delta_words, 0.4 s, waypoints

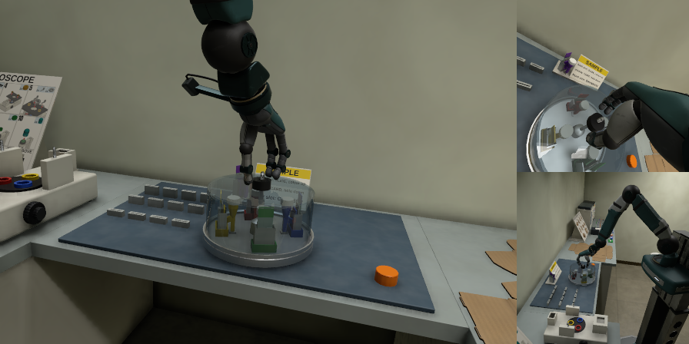R 16 174 635, -1 100 0, 62 0 78, 50, tips 15 14 124, 21 80 125, 4 80 125. Base. Camera 313, 2 26 97, 100 -7 0

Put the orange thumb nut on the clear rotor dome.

R up 42 tipaway 0 close 1t500500500i500501500m500500500 B500500500
